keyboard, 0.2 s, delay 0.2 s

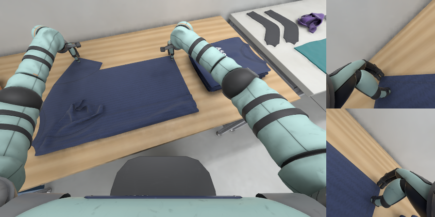R 43 465 558, 0 100 2, -17 -2 98, 30, tips 12 18 104, 18 60 105, 4 60 105. L -469 466 541, 0 100 2, 44 2 -90, 30, tips 13 -18 104, 18 -61 105, 4 -61 105. Base. Head 0 53. Camera 1291, 0 90 44, 100 0 0

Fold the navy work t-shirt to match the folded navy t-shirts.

R> f6 x1 L> a1 f6
